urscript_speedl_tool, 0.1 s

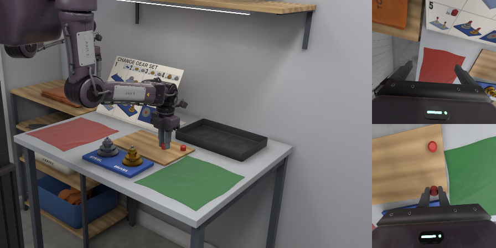R -52 612 1379, 0 100 0, 73 0 -69, 21. L -421 444 1767, 0 100 0, 88 0 -48, 110. Base. Camera 674, 2 36 93, 100 -5 0

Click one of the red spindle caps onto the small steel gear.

speedl(in_tool([-0.150, -0.163, -0.072, 0.00, 0.00, 0.00]), a=5) # right
rq_move(232) # right
speedl(in_tool([-0.003, -0.001, -0.001, 0.00, 0.00, 0.00]), a=5) # left
rq_move(0) # left
set_base([0.000, 0.000, 0.00])
